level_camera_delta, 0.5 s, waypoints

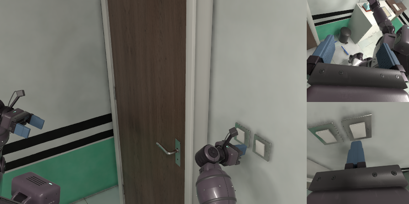R 311 812 1159, 83 21 51, 52 1 -85, 0. L -466 697 1170, 90 35 -27, -19 -23 -95, 94. Camera 2084, -1 46 89, 100 3 0

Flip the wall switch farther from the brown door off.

R564523536495500508501 L500500500
